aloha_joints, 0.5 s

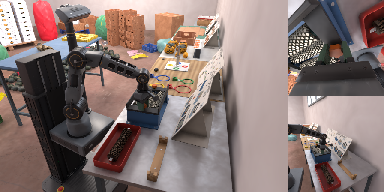R joints -28 7 107 0 67 -146, 408 187 117, 0 0 -100, -10 -99 0, 34. Torso joints 336. Base. Camera 907 -654 757, -44 74 -51, 87 50 -1
[-0.494, 0.117, 1.865, 0.000, 1.164, -2.543, 0.36, 0.336, 0.000, 0.000, 0.000]

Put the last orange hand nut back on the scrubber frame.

[-0.497, 0.121, 1.866, -0.004, 1.159, -1.455, 0.00, 0.335, 0.000, 0.000, 0.000]
